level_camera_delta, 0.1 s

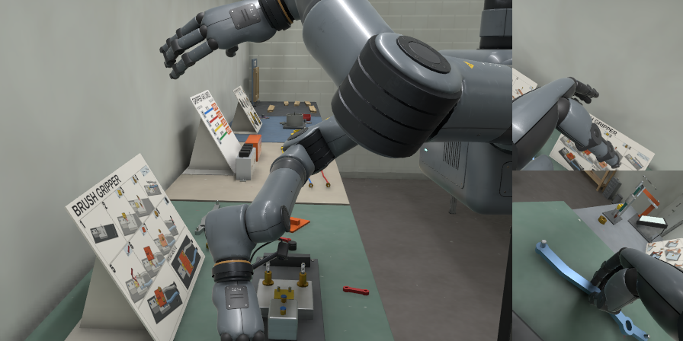R -11 480 678, 0 100 0, 13 0 -99, 10, tips 16 34 123, 25 60 125, 6 60 124, -13 41 58. L -90 5 853, -48 55 68, 80 -4 60, 96, tips 17 13 122, 29 -106 123, 6 -107 125, -18 -107 121. Base. Camera 505, 0 23 97, 100 0 0

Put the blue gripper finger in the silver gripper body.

R501472502495495506490t503527489i499487495m500487494r500500500 L500500500 B500500500
